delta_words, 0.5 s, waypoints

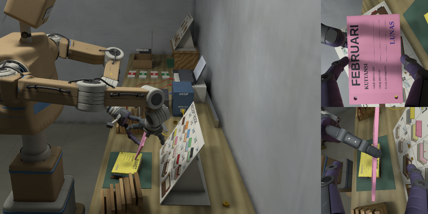R -43 646 1289, -19 69 70, 94 34 -8, 126, tips 0 -74 146, 0 74 147. L -55 667 1336, 75 50 -44, -31 85 43, 99, tips 0 59 146, 0 -57 147. Base. Camera 859, 1 37 93, 100 -2 0

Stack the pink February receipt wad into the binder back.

R right 4 up 22 near 12 tipnear 2 ccw 2 tipright 6t500499500i500499500 L left 4 down 5 away 1 tipnear 1 tipleft 3 close 14t500486501i500520501 B500500500
